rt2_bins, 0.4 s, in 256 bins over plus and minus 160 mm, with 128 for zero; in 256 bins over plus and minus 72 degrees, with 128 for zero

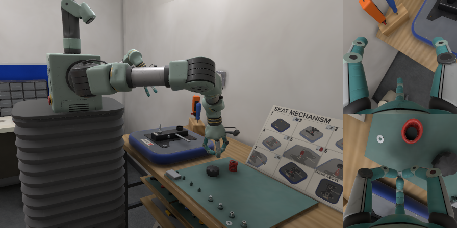R 557 -283 57, 17 1 -98, -98 -4 -17, 12, tips 0 -14 132, 12 6 133, -12 7 133. L 535 305 266, 50 -31 -81, -51 -86 1, 142, tips 0 82 147, 71 -41 147, -71 -41 147. Base. Camera -96 -1061 479, 46 85 -24, 88 -47 3

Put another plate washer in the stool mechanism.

0 96 186 168 130 109 132 255 128 128 128 128 128 128 128 128 128 128 128 128 128 128 128 0 128 128 128 128 128 128 128 128 128 128 128 128
